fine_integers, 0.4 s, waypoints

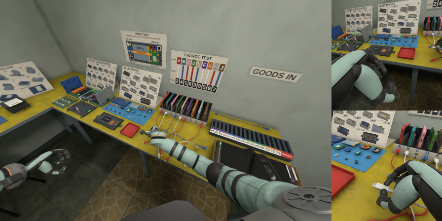R 562 -37 857, 39 49 -78, 79 -61 1, 3, tips 14 28 91, 16 48 93, 6 38 52. L 375 290 1014, 2 -57 -82, -100 -4 0, 14, tips 14 -21 90, 14 -58 92, 5 -36 62. Base. Head -15 39. Camera 104 -21 1455, 72 -20 -67, -25 -97 2
56239,-3678,85713,-24404,-12053,-8620,256,1449,2799,9076,1553,4825,9272,560,3806,5200,37499,28988,101360,19151,-18358,6000,1350,1423,-2098,9034,1414,-5799,9173,545,-3618,6247,0,0,0,-2572,6763

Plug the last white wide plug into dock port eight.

57562,-1989,81364,-25048,-11837,-8069,0,1693,4681,7972,1915,3022,7961,557,3808,5192,37483,29009,101373,19146,-18358,6006,1394,1429,-2103,9034,1396,-5830,9182,547,-3619,6258,18,8,0,-2600,6759
